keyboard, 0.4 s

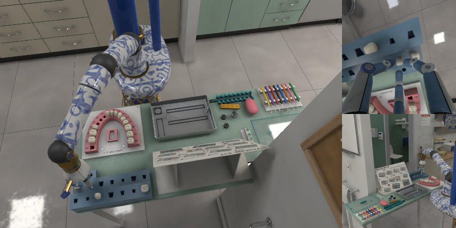R -339 936 221, 2 99 -14, -78 10 62, 23, tips 0 -19 147, 17 10 147, -17 10 146. Base. Camera 1030, 0 87 50, 100 0 0

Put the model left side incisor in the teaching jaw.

> a1 f19
